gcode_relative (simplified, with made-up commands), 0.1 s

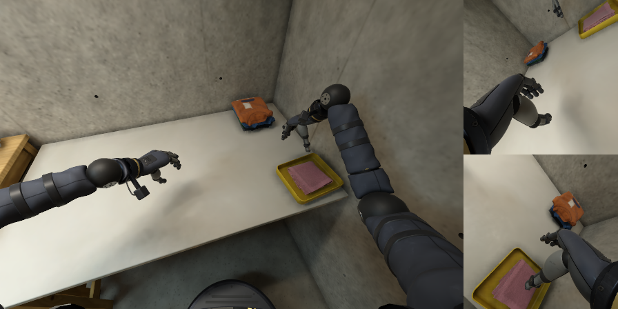R 616 -243 184, -18 -13 -97, 80 55 -22, 96, tips 15 -10 124, 21 102 125, 4 104 125, -13 104 122, -28 102 103. L 502 219 143, 23 -10 -97, -77 60 -24, 50, tips 15 -14 125, 21 -80 126, 4 -79 125, -12 -80 121, -28 -82 109. Base. Head 0 49. Camera 128 0 668, 66 0 -75, 0 -100 0

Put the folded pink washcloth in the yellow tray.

T1 G91 G1 X-3.0 Y13.5 Z7.0 A1.5 B-1.6 C0.4 S96.0
T2 G91 G1 X0.0 Y0.0 Z0.0 A0.0 B0.0 C0.0 S50.0
